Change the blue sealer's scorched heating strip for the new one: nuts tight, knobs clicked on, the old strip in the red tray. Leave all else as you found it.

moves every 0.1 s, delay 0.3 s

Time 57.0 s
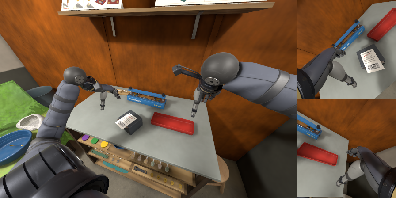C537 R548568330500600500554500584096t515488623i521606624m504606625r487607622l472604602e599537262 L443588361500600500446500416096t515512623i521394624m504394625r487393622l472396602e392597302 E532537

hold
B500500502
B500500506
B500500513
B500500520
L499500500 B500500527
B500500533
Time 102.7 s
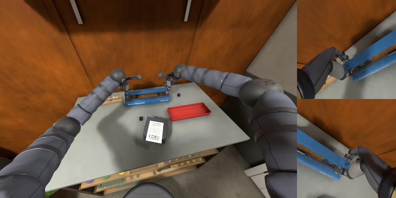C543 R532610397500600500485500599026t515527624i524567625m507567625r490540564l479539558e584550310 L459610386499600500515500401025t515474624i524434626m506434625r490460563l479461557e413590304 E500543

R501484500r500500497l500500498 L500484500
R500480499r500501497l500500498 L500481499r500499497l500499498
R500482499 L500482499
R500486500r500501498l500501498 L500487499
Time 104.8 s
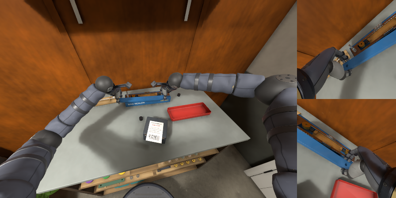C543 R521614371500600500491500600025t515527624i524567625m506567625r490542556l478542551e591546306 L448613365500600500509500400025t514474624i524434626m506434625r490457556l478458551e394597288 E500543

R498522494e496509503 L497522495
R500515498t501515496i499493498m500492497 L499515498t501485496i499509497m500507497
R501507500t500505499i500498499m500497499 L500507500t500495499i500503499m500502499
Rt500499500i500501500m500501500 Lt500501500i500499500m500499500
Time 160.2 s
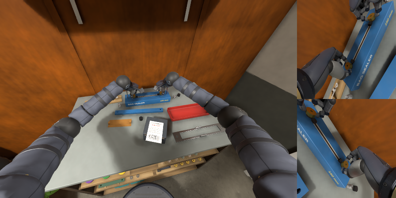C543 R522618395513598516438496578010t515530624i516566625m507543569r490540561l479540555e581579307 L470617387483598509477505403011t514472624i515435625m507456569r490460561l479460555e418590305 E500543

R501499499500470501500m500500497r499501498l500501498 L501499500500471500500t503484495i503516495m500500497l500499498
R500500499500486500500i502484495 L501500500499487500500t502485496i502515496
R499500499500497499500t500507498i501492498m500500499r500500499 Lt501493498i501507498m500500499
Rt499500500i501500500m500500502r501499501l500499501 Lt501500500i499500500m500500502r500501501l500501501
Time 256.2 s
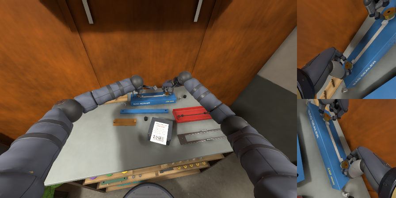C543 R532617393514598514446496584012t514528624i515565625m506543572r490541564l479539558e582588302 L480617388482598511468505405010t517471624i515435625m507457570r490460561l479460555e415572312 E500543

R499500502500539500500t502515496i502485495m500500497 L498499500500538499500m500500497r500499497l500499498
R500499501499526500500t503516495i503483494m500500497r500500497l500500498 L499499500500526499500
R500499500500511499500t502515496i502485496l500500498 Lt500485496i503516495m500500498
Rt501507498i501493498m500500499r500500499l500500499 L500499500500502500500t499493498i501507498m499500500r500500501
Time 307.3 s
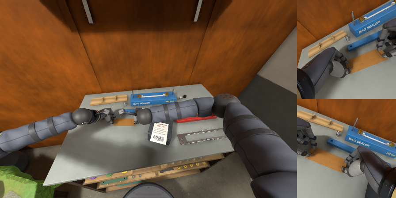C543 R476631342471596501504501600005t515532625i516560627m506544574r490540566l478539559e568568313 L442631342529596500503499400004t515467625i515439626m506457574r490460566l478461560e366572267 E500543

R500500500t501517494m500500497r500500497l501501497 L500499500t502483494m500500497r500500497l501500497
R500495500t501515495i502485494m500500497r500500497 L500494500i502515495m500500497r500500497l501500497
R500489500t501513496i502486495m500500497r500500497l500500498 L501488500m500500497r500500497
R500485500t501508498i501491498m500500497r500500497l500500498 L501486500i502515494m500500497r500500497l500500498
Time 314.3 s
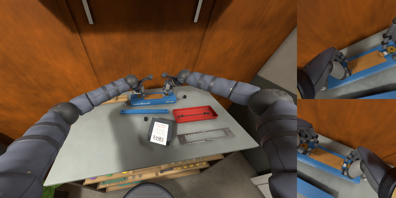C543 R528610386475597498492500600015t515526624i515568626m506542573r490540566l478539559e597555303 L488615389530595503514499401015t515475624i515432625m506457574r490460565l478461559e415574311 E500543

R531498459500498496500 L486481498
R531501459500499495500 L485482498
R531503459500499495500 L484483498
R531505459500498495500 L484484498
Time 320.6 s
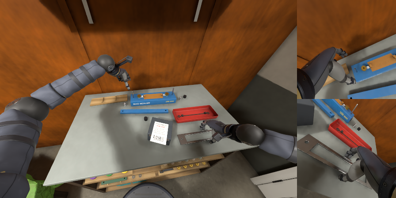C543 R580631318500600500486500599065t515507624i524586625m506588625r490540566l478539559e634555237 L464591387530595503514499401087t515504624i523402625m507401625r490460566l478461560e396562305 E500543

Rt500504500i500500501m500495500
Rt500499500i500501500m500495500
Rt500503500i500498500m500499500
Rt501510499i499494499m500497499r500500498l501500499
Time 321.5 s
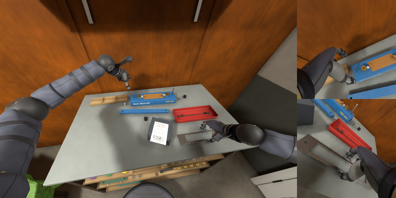C543 R580631318500600500486500599053t515512624i523580625m507580625r490540563l479539557e634555237 L464591387530595503514499401087t515504624i523402625m507401625r490460566l478461560e396562305 E500543

R500481500r500501497l500500498
R500482500
R500489500i500490499r500501497l500500498
R500496500
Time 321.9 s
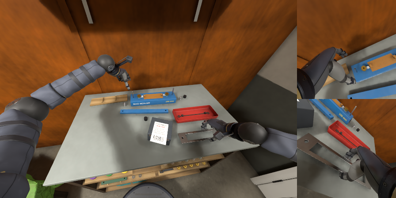C543 R580627318500600500486500599053t515512624i523580625m507580626r490540560l479540554e634555235 L464591387530595503514499401087t515504624i523402625m507401625r490460566l478461560e396562305 E500543

hold
Rm499491498r500501499l500501499
R500497500 Lt500495500i500505500m500505500
R499488500 Lt500487500i500513500m500513500
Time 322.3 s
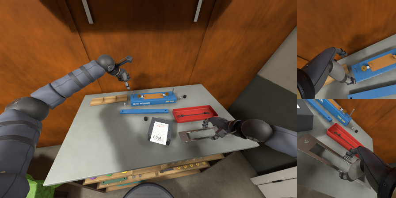C543 R580624318500600500486500599053t515512624i524580625m507580626r490541557l479540552e634554234 L464591387530595503514499401087t515504624i523402625m507401625r490460566l478461560e396562305 E500543

R497478502r500501499l500501499 Lt500488500i500512500m500513500
R491473508 Lt500488500i500512500m500512500
R484472516 Lt500489500i500512500m500512500
R475473524 Lt500489500i500512500m500512500
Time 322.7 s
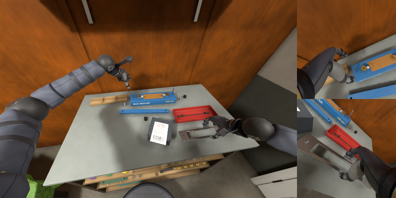C543 R579619318500600500486500599053t515512624i524580625m506580625r490542557l478541551e634554234 L464591387530595503514499401065t515494624i523413625m507412625r490460566l478461560e396562305 E500543

R469475530e492493551 Lt500490500i500510500m500511500e500501500
R466478534500501499500e488490557 Lt500492500i500505500m500505500
R465481535e483489557 Lt500498500i500503500m500504500
R463485534e479489554 Lt500501500i500501500m499500500
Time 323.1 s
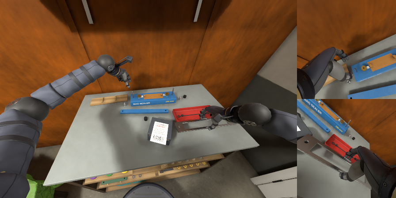C543 R569608328499600500486500599053t515512624i524580625m506580625r490542556l478541551e633553249 L464591387530595503514499401038t515481624i523428625m507427625r490460566l478461560e396563305 E500543

R463486534 Lt500496499i500503499m500503499r500500499
R463488535 Lt500498500i500501500m500501500r499500500
R463489536500501500500 Lt500494499i500502500m500502500r500500499
R463490535 Lt501489498i500505499m500505499r500500497l501500498
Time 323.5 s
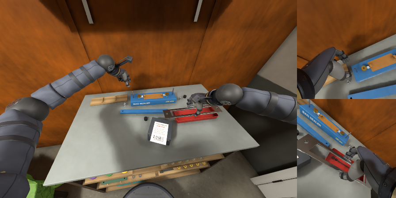C543 R554601343501600500487500599053t515512624i524580625m506580625r490542556l478541551e624548273 L464591387530595503514499401032t515477624i523431625m506430625r490460566l478461560e397563305 E500543

R463491535 Lt500501500i500499500m500499500r500500501l501500500
R463492535501501500500 Lm500498501r500500501l500500501
R463493536e461494532
R462495536e459494529
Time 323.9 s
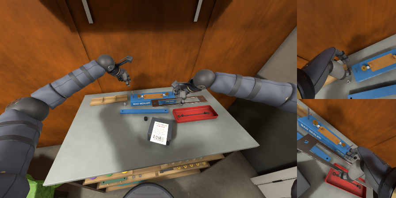C543 R538597359501600499488501599053t515512624i524580625m506580625r490542556l478541551e610545292 L464591387530595503514499401020t516469623i523434624m506434624r490460564l479461558e397563305 E500543

R462496536e456496527
R463499536
R464501535501501500500
R468505531
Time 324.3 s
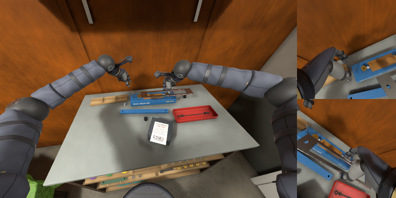C543 R522595375501600499489501599053t515512624i524580625m506580625r490542556l478541551e592544305 L464591387530595503514499401029t515475624i523431625m506431626r490460566l478461560e397563305 E500543

R473508526
R484511517
R493511508
R500507502
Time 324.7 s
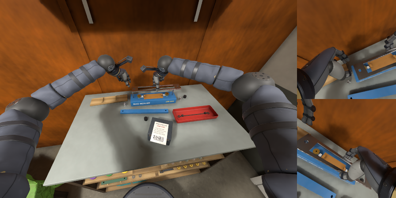C543 R508597388501600499490501599053t515512624i524580625m506580625r490542556l478541551e573546313 L464591387530595503514499401029t515475624i523431625m506431626r490460566l478461560e397563305 E500543

R501504500
hold
hold
hold
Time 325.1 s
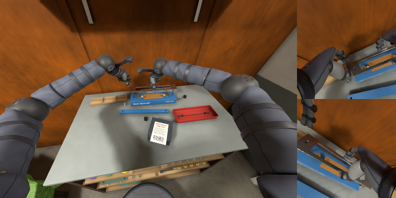C543 R506601391501600500490500599053t515512624i524580625m506580625r490542556l478541551e570549314 L464591387530595503514499401029t515475624i523431625m506431626r490460566l478461560e396563305 E500543

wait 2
R500499500
R500501500
R500504499500501499500
R500505499
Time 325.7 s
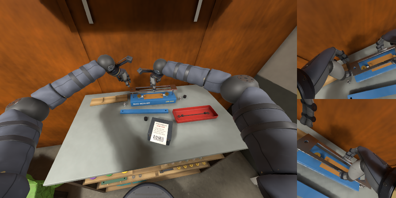C543 R506601391501600500490500599053t515512624i524580625m506580625r490542556l478541551e570549314 L464591387530595503514499401029t515475624i523431625m506431626r490460566l478461560e397563305 E500543

R499505499
R500504499
R500503499
hold
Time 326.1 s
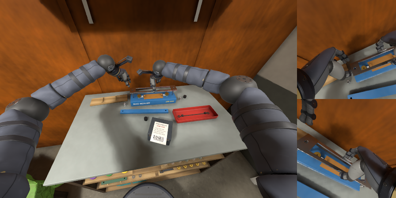C543 R506603391502600500491500600053t515512624i524580625m506580625r490542556l478541551e570550314 L464591387530595503514499401029t515475624i523431625m506431626r490460566l478461560e397563305 E500543

hold
hold
hold
R500509500
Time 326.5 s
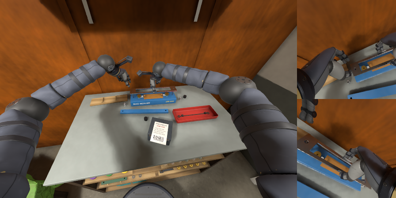C543 R506604391502600500491500600053t515512624i524580625m506580625r490542556l478541551e570550314 L464591387530595503514499401029t515475624i523431625m506431626r490460566l478461560e397563305 E500543

R501520500500500499500e497506501
R501527500
R500526500
R500521499501500500500
R500512499
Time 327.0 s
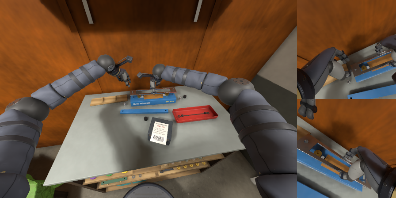C543 R506610391503600500491501600053t515512624i524580625m506580625r490542556l478541551e569553314 L464591387530595503514499401029t515475624i523431625m506431626r490460566l478461560e397563305 E500543

R500505500
hold
R500500500
hold
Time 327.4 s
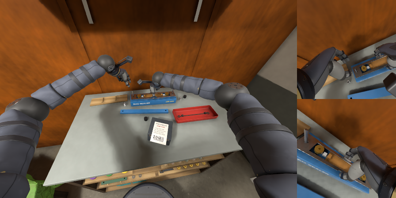C543 R506618391503600500491500600053t515512624i524580625m506580625r490542556l478541551e569557314 L464591387530595503514499401029t515475624i523431625m506431626r490460566l478461560e397563305 E500543

hold
R500500499t500509499i499495500m500495499
Rt500499500i500499500m500499500
Rt500498500i500501500m500501500
Rt500498500i500503500m500503500
Rt500497500i500504500m500504500
R500500500t500493500i500508500m500508500r500499502l500499501
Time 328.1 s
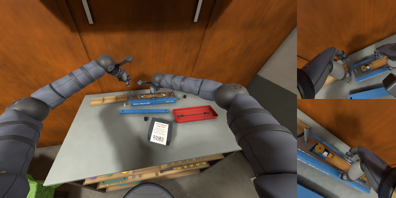C543 R506618391503600501491500600057t515509624i524581625m506581626r490542556l478541551e569557314 L464591387530595503514499401029t515475624i523431625m506431626r490460566l478461560e397563305 E500543

Rt500495500i500507500r500497503l501497503
Rr500498506l501498505
hold
Rr500500503
R501494500t500509500i500492500m500491500r500500504l500500504 L499502498500501501500
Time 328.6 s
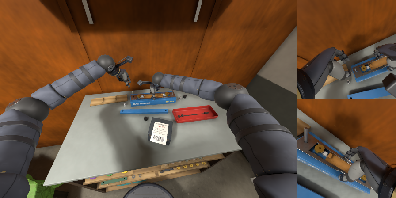C543 R506619391503600501491500600070t515504624i524589626m506589626r490540559l478539553e569557314 L464591387530595503514499401029t515475624i523431625m506431626r490460566l478461560e397563305 E500543

R503484500t500512500i500488500m500488500 L496505496500503503500
R514477501500499500500t500511500i500489500m500488500 L493511494500505506500
R529478502500497500500t500510500i500488500m500488500e526487494 L491517492499506508500
R543484503500496501500t500510500i500495500m500494500e534490490 L491521491499506509500
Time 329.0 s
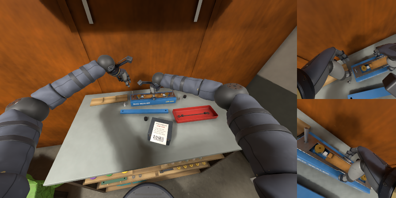C543 R506617391503600501491500600061t515508625i524585626m506584626r490540564l479539558e569556314 L464592386529596503513499401029t515476624i523431625m506431626r490460566l478461560e396563304 E500543

R551491503499495501500i500494500m500495500e538494487 L492523492500506509500
R554497503499495501500t500503500 L491526492500506509500
R554499504500495501500m500497499 L490526492500506509500
R553505504500495501500t501507498i499495499m500495498r500500499l501500499 L491527492500506508500
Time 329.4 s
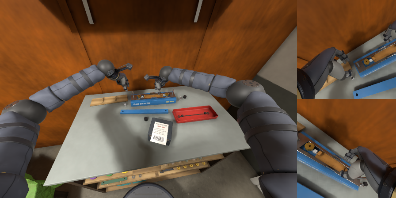C543 R520609392502600501486500599036t515522625i524573626m506572626r490540566l478539559e583552310 L459599383517598500504499400029t515476624i523431625m506431626r490460566l478461560e394565303 E500543

R553509504500495501500t500501500i500499500m500499500r500500501l501500500 L492525493501505507500e495506495
R550514503499496500500m500501501 L494523494501504505500e496504496
R544518503500496500500l500500501 L497519496500502503500
R532519503500497501500i500501500 L498515498500501502500
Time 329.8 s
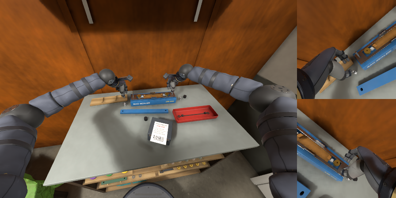C543 R543609393501600501479500598026t516527624i524568625m506567624r490540565l479539559e597554303 L455611380505600500495500400029t515476624i523431625m506431626r490460566l478461560e391568300 E500543

R517518502 L499510499
R506513500 L499506500
R501507500 L499503500
R501502500
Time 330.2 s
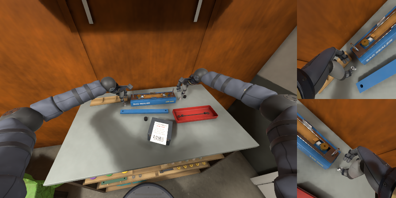C543 R560617394500600500474500597030t515524625i524569626m506569626r490540566l479539560e601559299 L453619378500600500492500400029t515476624i523431625m506431626r490460566l478461560e390570299 E500543

hold
hold
hold
hold
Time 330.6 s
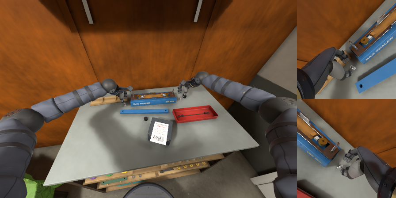C543 R561620394500600500474500597030t515524625i524569625m506569626r490540566l479539560e602560299 L453620378500600500492500400029t515476624i523431625m506431626r490460566l478461560e391571299 E500543

R499511499 L500511500
R499521499e497506502 L500521499
R500523499 L501523499
R500516500 L501517500
R500509499 L500508500
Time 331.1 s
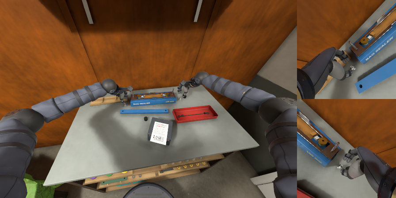C543 R561623394500600500474500597030t515524625i524569625m506569626r490540566l479539560e601562300 L453623378500600500492500400029t515476624i523431625m506431626r490460566l478461560e391573299 E500543

hold
L499500500
Rt500505500i500495500m500495500 Lt500496500i500503500m500505500
Rt500506500 Li500504500
